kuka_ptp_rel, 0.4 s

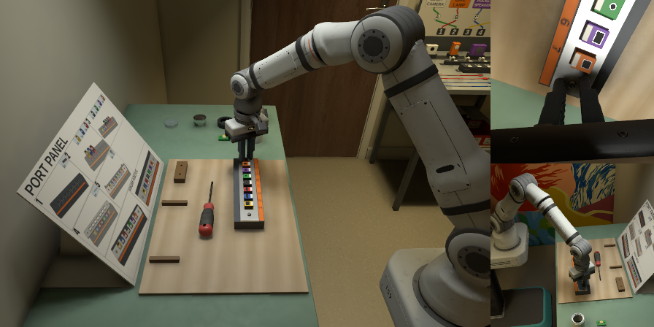R joints 47 38 88 0 54 -162, 464 -438 59, -1 0 -100, 90 43 -1, 14. Torso joints 461. Base. Camera 529 409 674, -6 -80 -60, -100 5 3

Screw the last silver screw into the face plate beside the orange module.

PTP_REL {A1 0.10, A2 0.26, A3 -0.45, A4 0.36, A5 0.59, A6 -0.63}
GRIP(0.3)
